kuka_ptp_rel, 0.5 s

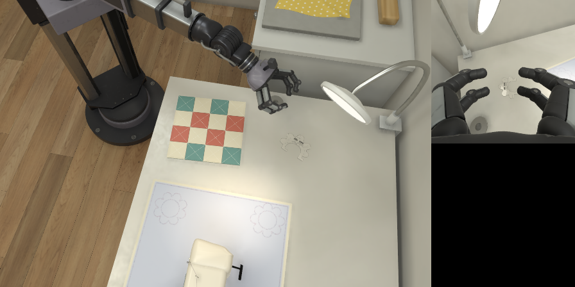R joints -22 92 82 -1 -27 91, 861 326 182, 83 33 -45, 37 -93 0, 48, tips 18 -32 131, 18 32 132, -18 32 132, -18 -32 132. Torso joints 723. Camera 1199 -146 1060, -36 23 -91, 56 83 -1

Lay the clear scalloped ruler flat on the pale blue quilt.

PTP_REL {A1 0.01, A2 0.0, A3 0.0, A4 0.02, A5 -0.11, A6 -0.02}
GRIP(48.5)
SET_torso({t1 -50.2})
